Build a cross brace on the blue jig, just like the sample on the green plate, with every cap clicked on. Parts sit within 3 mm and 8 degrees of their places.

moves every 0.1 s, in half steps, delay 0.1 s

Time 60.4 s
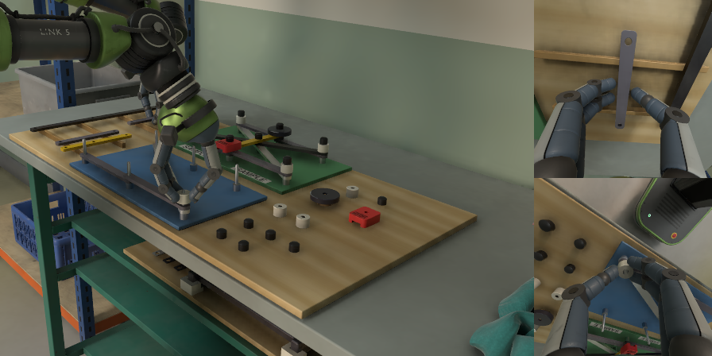C521 R470588462496600501401495516010t500487645i512514646m488515646e390515409 L436596595500600500432500574021t500520646i512482646m488482647e384499540

hold
hold
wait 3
L499498496
hold
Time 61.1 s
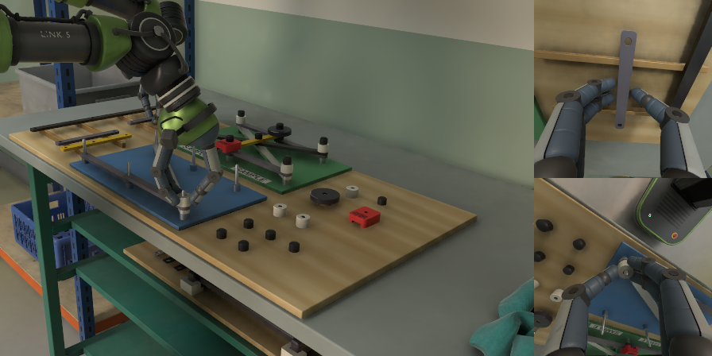C521 R470589462496600501401496516010t500487645i512514646m488515646e391515409 L436596595500600500432500574021t500520646i512482646m488482647e384499540

hold
hold
Rt500508497i500491497m500492498 Lt500495500i500504500m500505500
Rt500503499i500497499m500497499 Lt500494500i500505500
Rt500499500i500501500m500501500 Lt500494500m500505500
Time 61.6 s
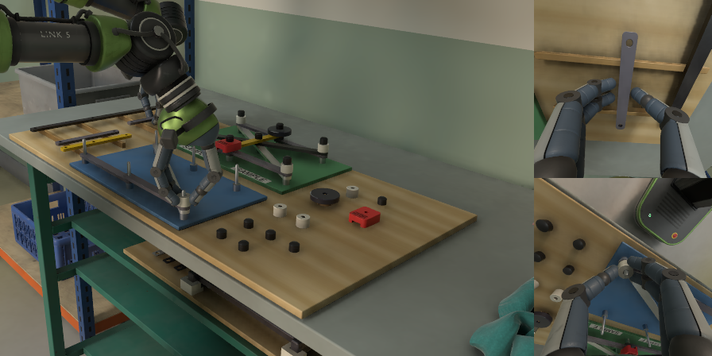C521 R470589462496600501401496516010t500487645i512514646m488515646e391515409 L436596594500600500432500574019t500519646i512482646m488483647e384499539

Rt500498500i500502500m500502500 Li500505500m500506500
Rt500497500i500503500m500503500 Lt500494497i500504498m500505498
Rt500496500i500504500m500504500 Lt500485493i500510496m500511495
Rt500492500i500507500m500507500 Lt500477487i500516492m500517491
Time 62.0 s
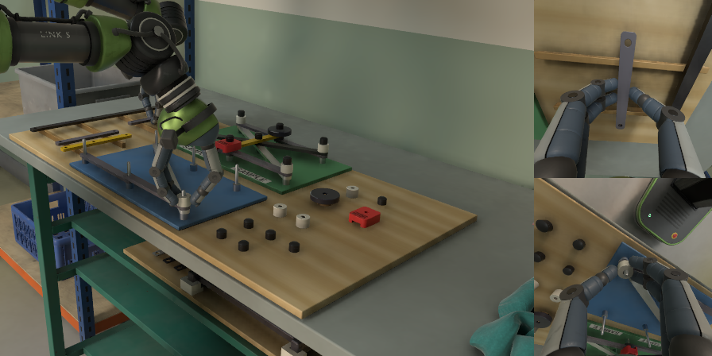C521 R470589462496600501401495516016t500484645i512517647m488517647e391515409 L436596594500600500432500574012t500515646i512486647m488486647e384499539

Rt500494500i500505500m500504500 Lt500476487i500518492m500519491
Ri500503500 Lt500478489i500519492
Lm500520491
R497496500 L499496499
R499486499 L499484499
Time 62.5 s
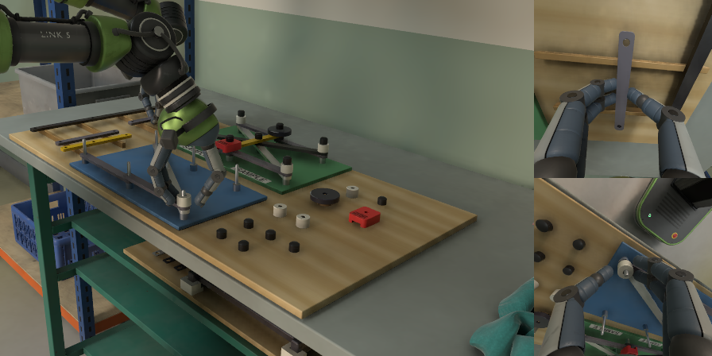C521 R470589462496600501401495516028t500477645i512522647m488522647e391515409 L436596594500600500432500574010t500513644i512486646m488486647e384499539

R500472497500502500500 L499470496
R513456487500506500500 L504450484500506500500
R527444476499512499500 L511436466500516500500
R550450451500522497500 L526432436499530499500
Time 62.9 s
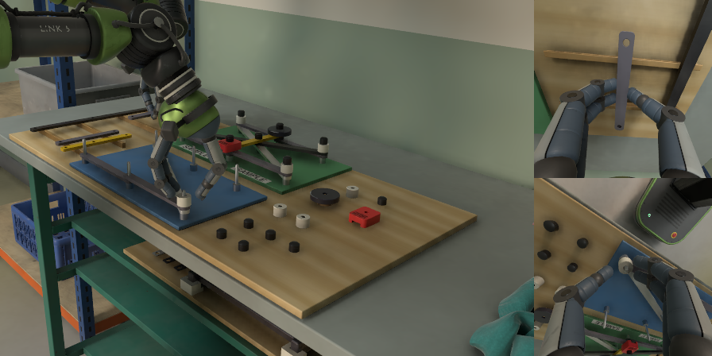C521 R471585461496600501402496518028t500477645i512522647m488522647e390515409 L436592594500600500433500574010t500513644i512486646m488486647e381502537

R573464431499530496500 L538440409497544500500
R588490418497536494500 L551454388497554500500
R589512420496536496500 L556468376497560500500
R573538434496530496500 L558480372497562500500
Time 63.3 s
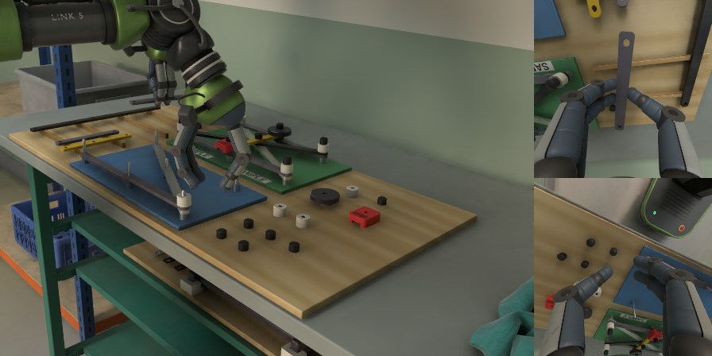C521 R482578450498600501406497534028t500477645i512522647m488522647e391516416 L443581580500600499453501588010t500513644i512486646m488486647e375508527

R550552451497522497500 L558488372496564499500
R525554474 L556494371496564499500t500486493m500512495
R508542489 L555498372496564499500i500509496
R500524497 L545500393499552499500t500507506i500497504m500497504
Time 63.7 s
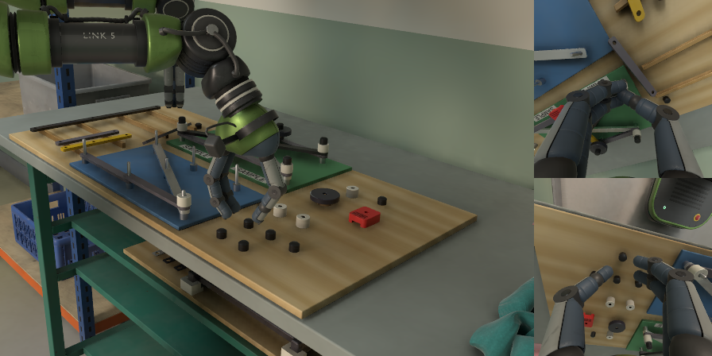C521 R493586441499600500412499548028t500477645i512522647m488522647e397518422 L454578556499600497491502600000t500501639i512496643m488496643e373511517

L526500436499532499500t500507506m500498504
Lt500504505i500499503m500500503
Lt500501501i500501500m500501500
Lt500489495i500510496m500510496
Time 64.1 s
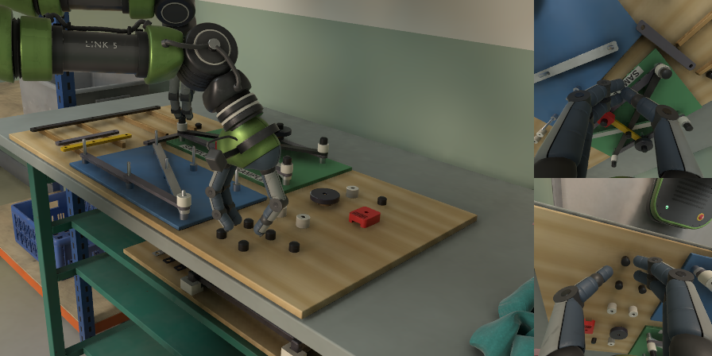C521 R494590440499600500412499548028t500477645i512522647m488522647e398518422 L460578542499600497515503599000t500506645i512493647m488494647e373511513

L497498500500500500500t500482490i500515493m500515493
Lt500490495i500508497m500508497
Lt500511505i500485506m500486505
Lt500541510i500456508m500462508
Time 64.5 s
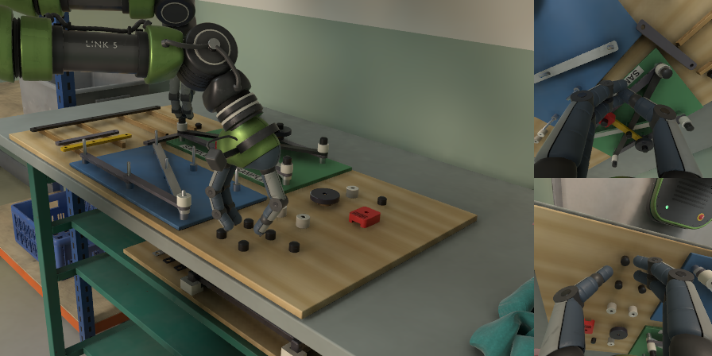C521 R494590441499600500412500548028t500477645i512522647m488522647e398518422 L460578542499600497515503599000t500502643i512497645m488497646e373511513

Lt500563504i500435501m500437502
Lt500552499
Li500470494
Lt500518495i500485496m500482495
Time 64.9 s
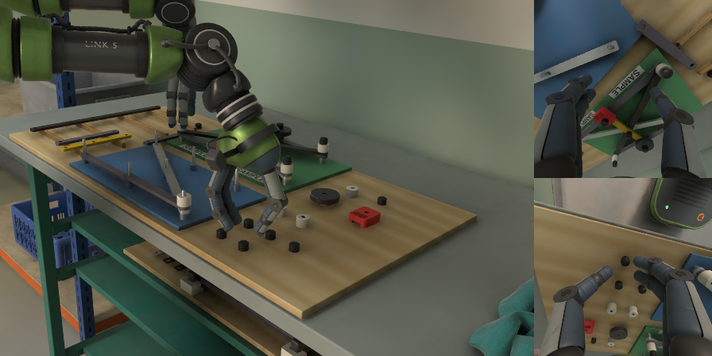C521 R494590441499600500412499548028t500477645i512522647m488522647e398518422 L460578542499600497515503599098t500557651i512441651m488444652e373511513

Lt500511496
Lt500506497i500498498m500496497
L496500501500496500500t500492499i500509499m500508499
L493502504500490500500t500489499i500511499m500510499
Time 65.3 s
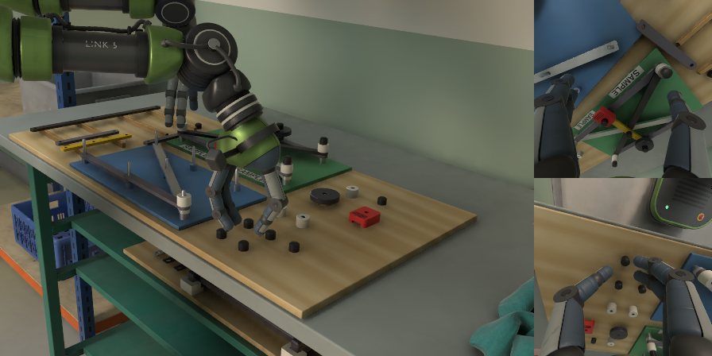C521 R494590441499600500412500548028t500477645i512522647m488522647e398518422 L460578542499600497515503599126t500573646i512427647m488428648e373511513

L486504509500480500500t500489500i500511500m500511500
L480508512501470501500t500489500i500511500m500511500
L475510514501458501500t500488500i500512500m500511500
L471512519500448503500t500489500i500511500m500511500
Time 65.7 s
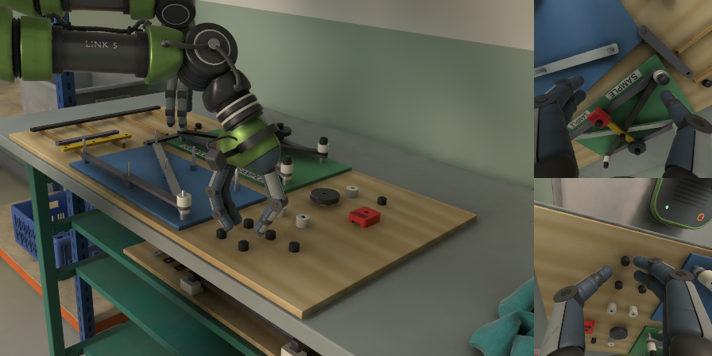C521 R494590441499600500412499548028t500477645i512522647m488522647e398518422 L459579543499600497507503600106t500562646i512440647m488440647e374511514

L466514523501442504500t500489500i500511499m500511500
L466516526500438506500t500488494i500512494m500511495
L466514526500438506500t500489491i500512490m500511491
L465514525499438504500t500487485i500513486m500513485
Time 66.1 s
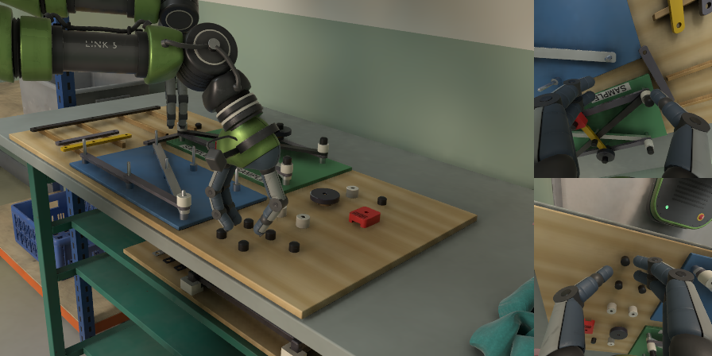C521 R494590441499600500412500548028t500477645i512522647m488522647e398518422 L453582547498600497470502595073t500545645i512456645m488456646e376510516

L464516523500438503500t500488488i500511489m500511488
L466518523500440503500t500489493i500510494m500511493
L468520522499444504500t500490498i500509498m500510498
L473524519499452504500t500494499i500506499m500506499
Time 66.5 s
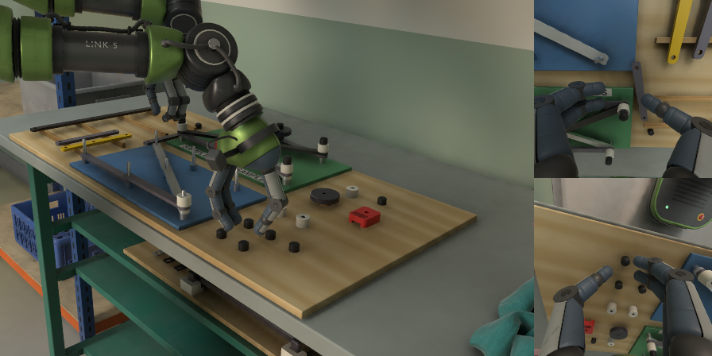C521 R494590441499600500412499548028t500477645i512522647m488522647e398518422 L447585552497600496435502576042t500530630i512472631m488471631e379508519

L480526514499466501500t500494500i500505500m500506500
L487530507499480501500t500499499i500501499m500501499
L492524503t500495498i500504499m500504499
Lt500499500i500501500m500501500
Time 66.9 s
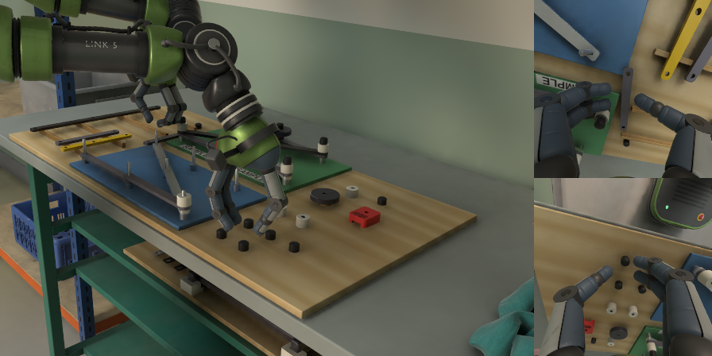C521 R494590441499600500412500548028t500477645i512522647m488522647e398518422 L444590555497600494419501559028t500523630i512478631m488478631e382506522

Lt500495498i500503499m500503499
Lt500501501i500500501m500500501
Lt500499500i500502500m500502500
Lt500501502i500500501m500500501
Lt500498500i500501500m500501500
Lt500500501
hold
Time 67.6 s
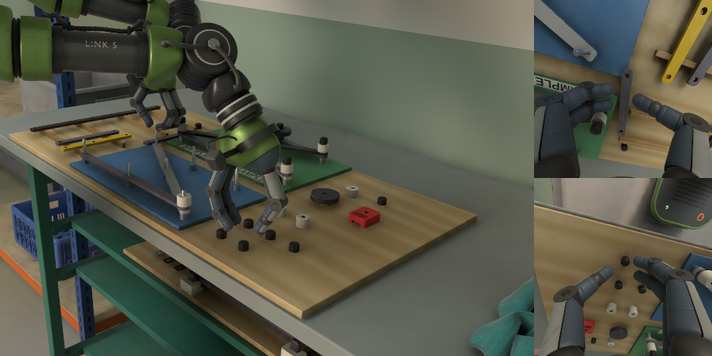C521 R494590441499600500412500548028t500477645i512522647m488522647e398518422 L443592555497600494418501558023t500520629i512480631m488480631e382506523

Lt500501500
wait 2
L497502500
L497506500
L497508500500498500500
L497510500
L496510501501498499500
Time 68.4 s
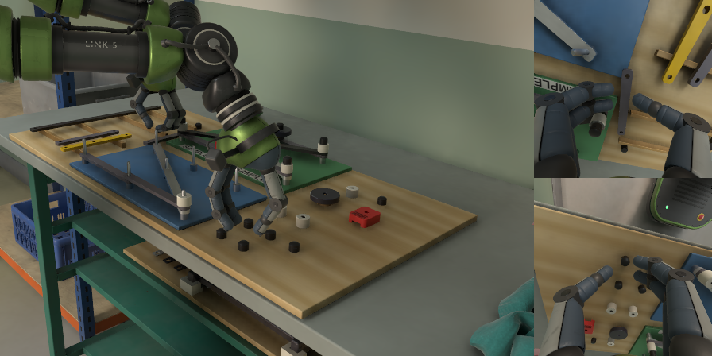C521 R494590441499600500412500548028t500477645i512522647m488522647e398518422 L443593555497600494418501558023t500520629i512481631m488481631e383505523

L496510501501498499500
L496510501
L496510501
L497510500
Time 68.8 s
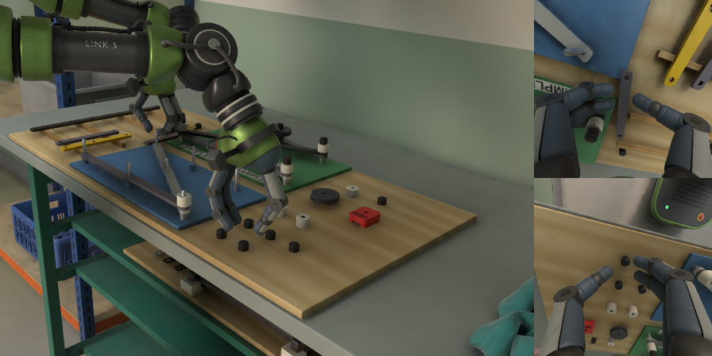C521 R494590441499600500412500548028t500477645i512522647m488522647e398518422 L443595555497600494418501557023t500520629i512481631m488481631e383505523

L497510500
L497510500
L497510500
L497512500
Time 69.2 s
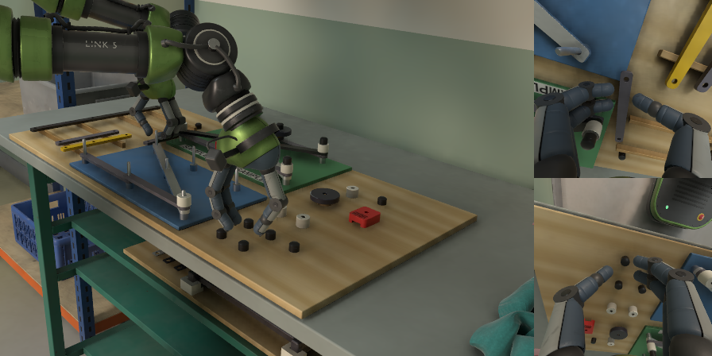C521 R494590441499600500412500548028t500477645i512522647m488522647e398518422 L443597555497600494417501556023t500520629i512481631m488481631e385504524

L499510499
L499508499
hold
hold
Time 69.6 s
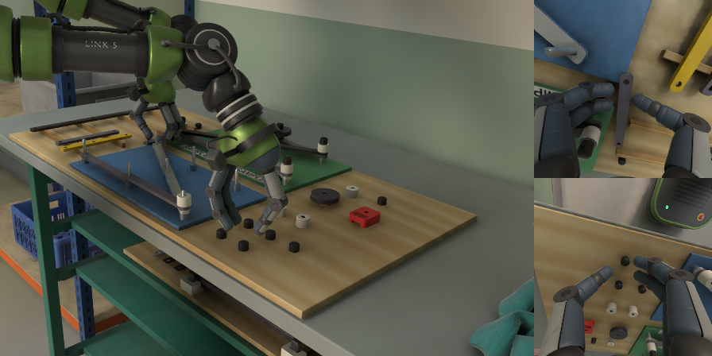C521 R494590441499600500412500548028t500477645i512522647m488522647e398518422 L443599555497600494417501556023t500520629i512481631m488481631e386503524

L497498500
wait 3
Lt500495500i500505500m500505500
hold
Lt500495500i500505500m500505500
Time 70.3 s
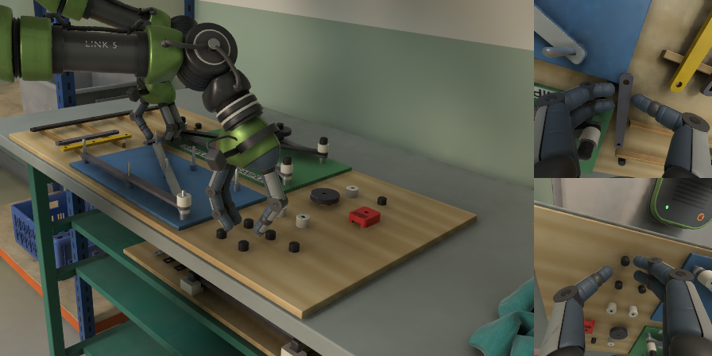C521 R494590441499600500412500548028t500477645i512522647m488522647e398518422 L443599555497600494417501556018t500518629i512483631m488483631e386503524

Lt500495500i500505500m500505500
Lt500495500i500505500m500505500
Lt500501500i500501500m500502500
Lt500497498i500502499m500502499
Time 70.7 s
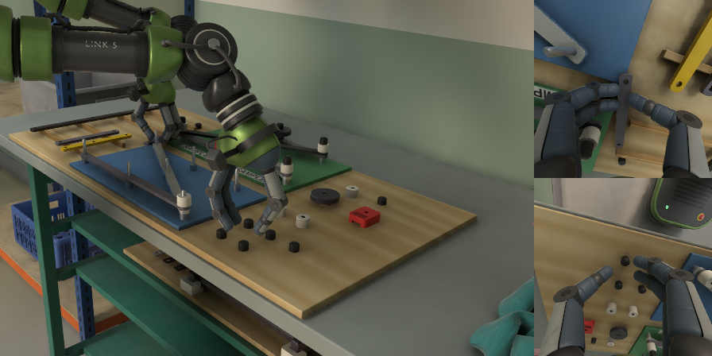C521 R494590441499600500412500548028t500477645i512522647m488522647e398518422 L443599555497600494417501556008t500513630i512488631m488488631e386503524

hold
L497500500t500496498i500502499m500502499
Li500503499m500503499
Lt500496498
Lt500495498m500504498
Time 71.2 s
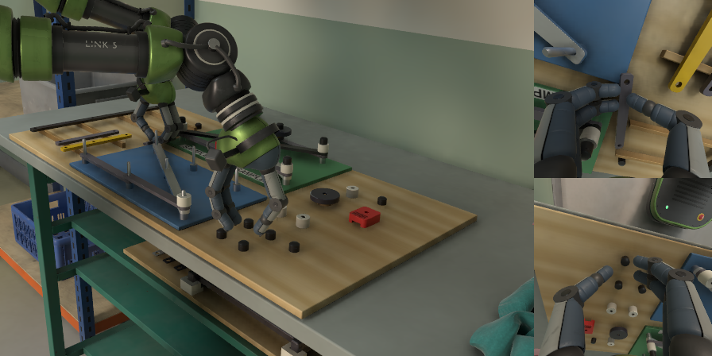C521 R494590441499600500412500548028t500477645i512522647m488522647e398518422 L443599555497600494417501556007t500513629i512489630m488489630e386503524

Li500504498
L499502499t500494497
hold
Lt500493496i500505498m500505498
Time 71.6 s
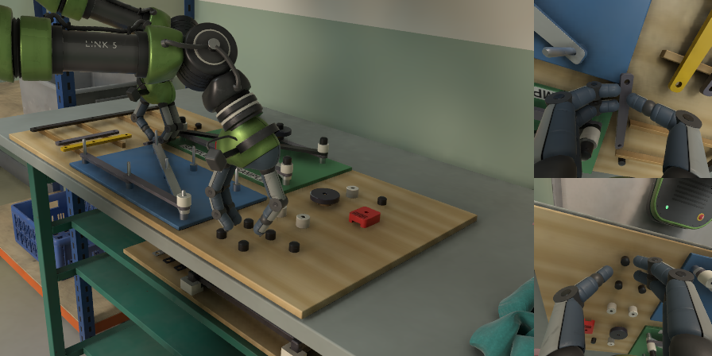C521 R494590441499600500412500548028t500477645i512522647m488522647e398518422 L443599555497600494417501556007t500513629i512489630m488489630e386503524

hold
Lt500492495i500506497m500506497
hold
Lt500491495m500507497
L497498500
L497492500t500490494i500507496m500508496
L497488500
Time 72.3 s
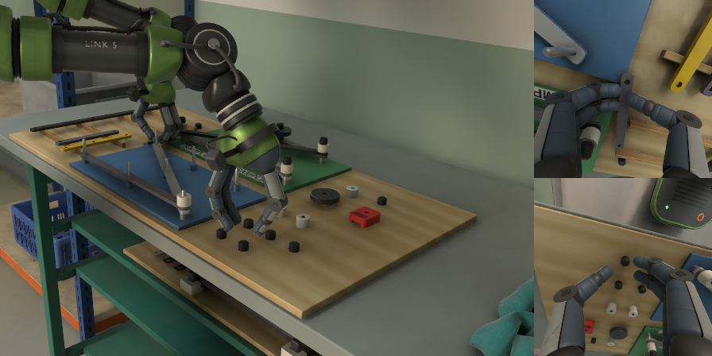C521 R494590441499600500412500548028t500477645i512522647m488522647e398518422 L443599555497600494417501556007t500513629i512489630m488489630e386503524

L499482499t500489493i500508496
L497478497
L496474499t500488492i500509495m500509495
L496474499
